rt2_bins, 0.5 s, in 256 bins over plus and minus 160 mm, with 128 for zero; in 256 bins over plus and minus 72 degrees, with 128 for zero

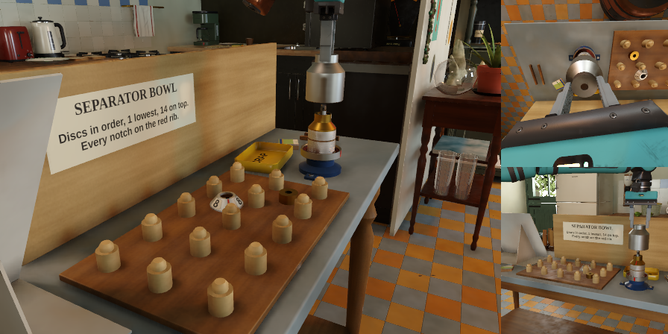R 365 -554 245, 0 0 -100, 5 100 0, 45. Camera 334 259 306, 21 -91 -35, -98 -22 -1

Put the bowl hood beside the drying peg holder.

0 147 180 134 128 127 128 175
